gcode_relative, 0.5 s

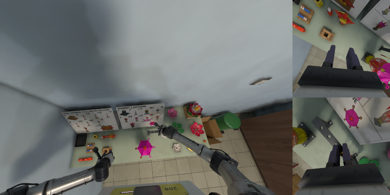R 295 -130 117, 18 33 -93, 89 -46 1, 12. L 147 280 239, 38 16 -91, 39 -92 0, 34. Base. Camera 219 -4 1058, 40 -2 -91, -6 -100 0

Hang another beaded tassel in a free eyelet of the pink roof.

T1 G91 G1 X-1.6 Y3.1 Z94.6 A0.0 B0.0 C0.0 S8.1
